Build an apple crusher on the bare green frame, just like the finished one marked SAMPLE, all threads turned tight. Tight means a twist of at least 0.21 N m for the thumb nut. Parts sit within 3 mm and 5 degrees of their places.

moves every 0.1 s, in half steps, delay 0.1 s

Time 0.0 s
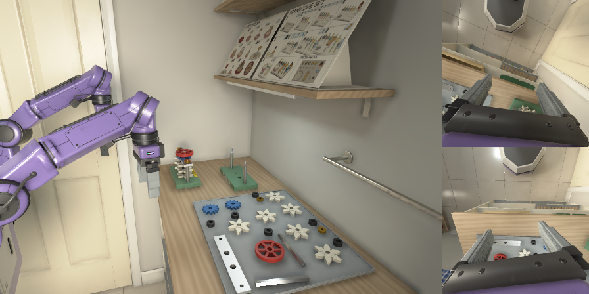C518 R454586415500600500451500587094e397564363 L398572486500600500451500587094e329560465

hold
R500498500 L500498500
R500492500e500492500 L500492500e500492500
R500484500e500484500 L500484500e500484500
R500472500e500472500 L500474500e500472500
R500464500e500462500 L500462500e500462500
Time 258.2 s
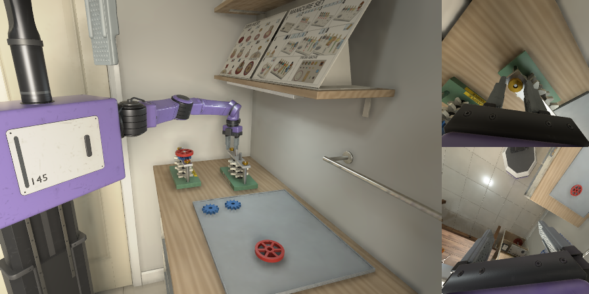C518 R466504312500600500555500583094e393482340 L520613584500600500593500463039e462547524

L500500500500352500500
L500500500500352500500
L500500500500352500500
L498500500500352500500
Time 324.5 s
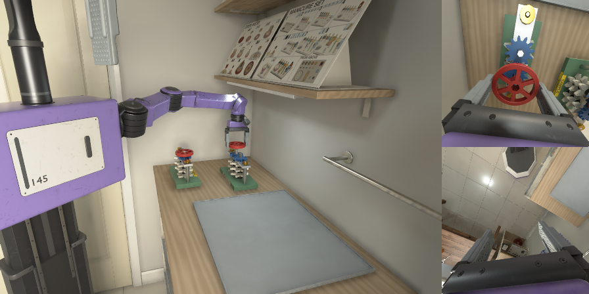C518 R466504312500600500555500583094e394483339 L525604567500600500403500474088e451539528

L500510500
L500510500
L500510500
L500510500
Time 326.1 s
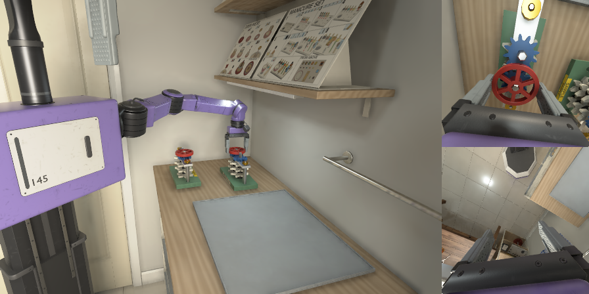C518 R466504312500600500555500583094e394483339 L525611567500600500403500474094e452542528

hold
L500500500
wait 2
L500476498
L503452494
L509442475
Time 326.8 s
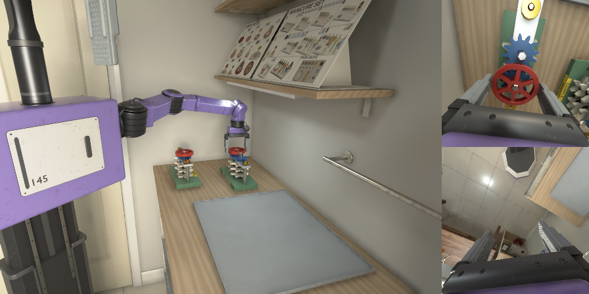C518 R466504312500600500555500583094e394483339 L525609567500600500403500474094e451541528

L516452448
L528474417
L537492393
L544504378e506494497
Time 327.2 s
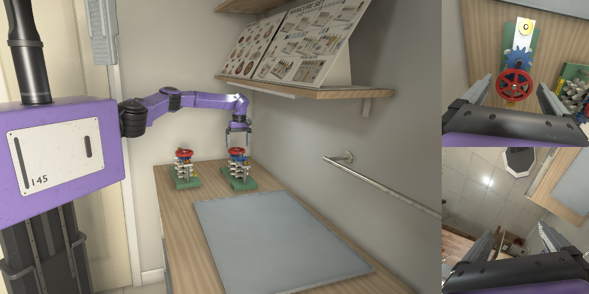C518 R465504312500600500555500583094e394483339 L528602559500600500403500474094e450539528

L545510370
L545512370
L545510370
L543510370
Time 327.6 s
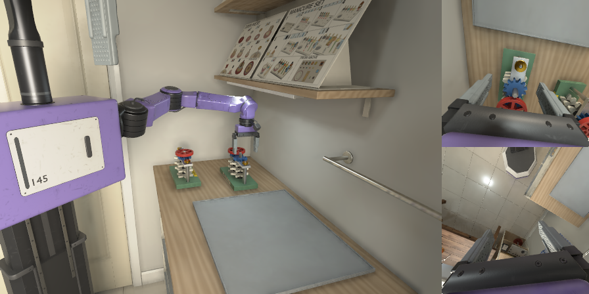C518 R466504312500600500555500583094e394482339 L535604538500600500403500474094e453539527

L543510372
L543510376
L539508386
L533506405
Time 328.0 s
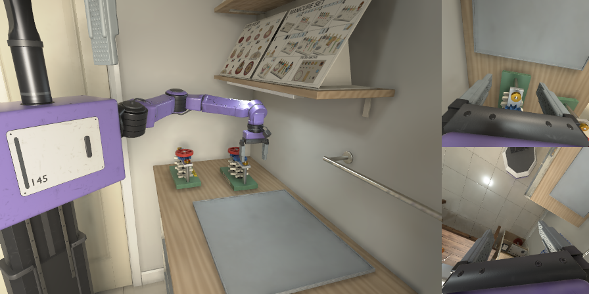C518 R466504312500600500555500583094e394482339 L542605517500600500403500474094e460542525

L524504430
L513502459
hold
hold
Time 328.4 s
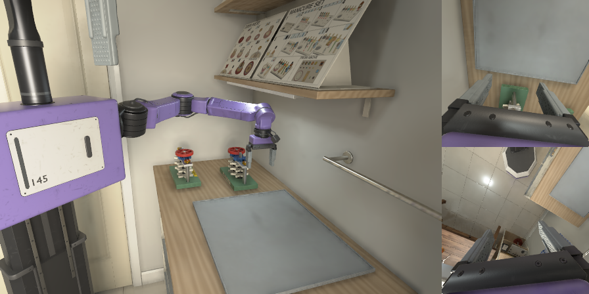C518 R466504312500600500555500583094e394482339 L546606506499600500403500474094e465543523

L500500500
hold
hold
hold
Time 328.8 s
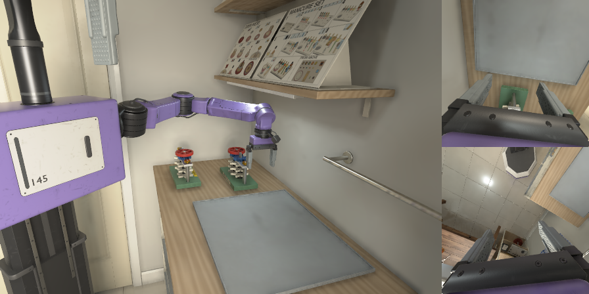C518 R466504312500600500555500583094e394482339 L546606506500600500403500474094e465543523

hold
hold
hold
hold
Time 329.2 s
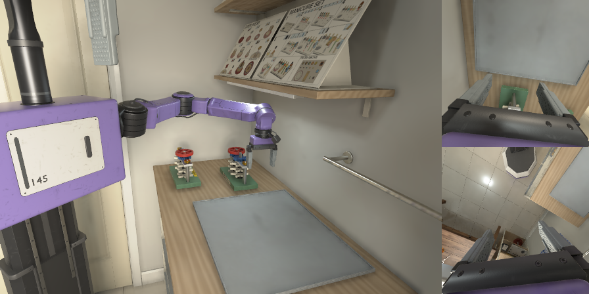C518 R466504312500600500555500583094e394482339 L546606506500600500403500474094e465543523

hold
hold
hold
hold
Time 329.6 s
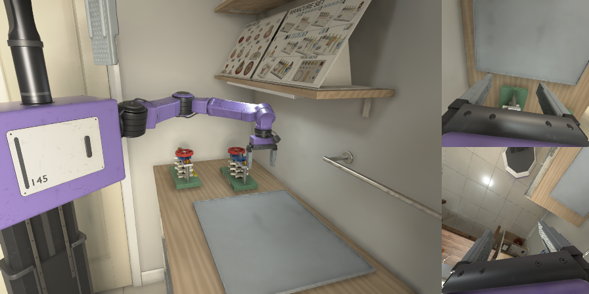C518 R466504312500600500555500583094e394482339 L546606506500600500403500474094e465543523

done
